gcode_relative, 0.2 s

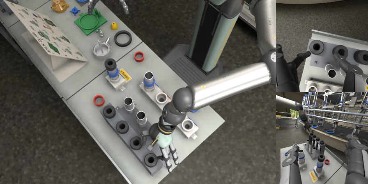R 499 -150 399, 62 78 -7, 77 -60 21, 126, tips 0 -75 145, 23 74 147, 0 74 147, -23 74 147. L 728 371 236, 48 6 -87, 14 -99 1, 63, tips 0 41 145, 23 -103 129, 0 -39 147, -23 -103 129. Base. Camera 833 502 1256, -20 -32 -93, -76 65 -6

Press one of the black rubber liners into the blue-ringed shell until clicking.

T2 G91 G1 X11.4 Y13.9 Z-1.5 A-0.1 B0.0 C1.0 S62.8
